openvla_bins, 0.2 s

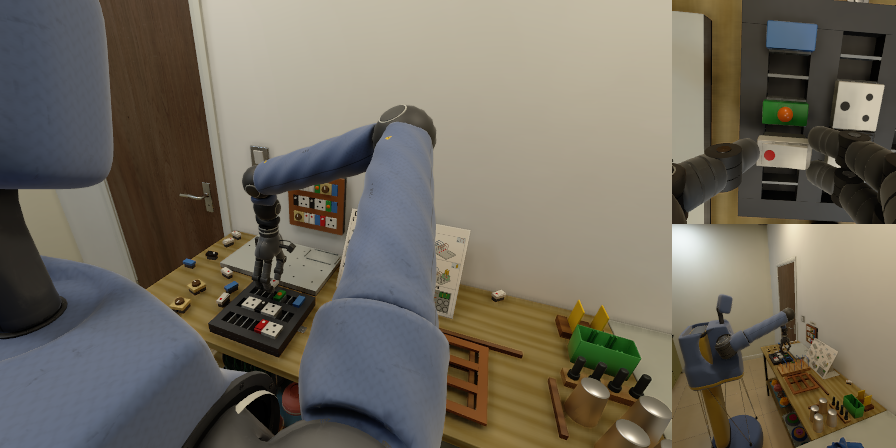R -209 187 1050, -3 90 44, -37 40 -84, 38, tips 0 -31 176, 15 29 178, -15 30 179. Base. Camera 738, 2 -89 -45

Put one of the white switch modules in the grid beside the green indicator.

128 134 132 128 127 128 38 128 128 128 128 128 128 128 128 128 128 128 128
